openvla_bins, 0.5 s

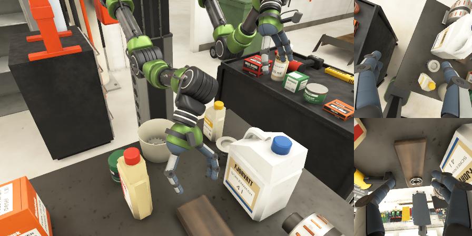R 47 156 588, 26 95 19, 88 -31 36, 77, tips 0 -48 146, 12 47 147, -12 47 147. L 305 -169 723, 27 92 28, -70 39 -60, 126, tips 0 71 146, 12 -73 147, -12 -73 147. Camera 1601, -1 -80 -61

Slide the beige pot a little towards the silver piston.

90 71 178 134 125 130 99 128 134 128 128 123 128 128 123 128 128 128 128 128 128 128 254 128 129 128 128 128 128 128 128 128
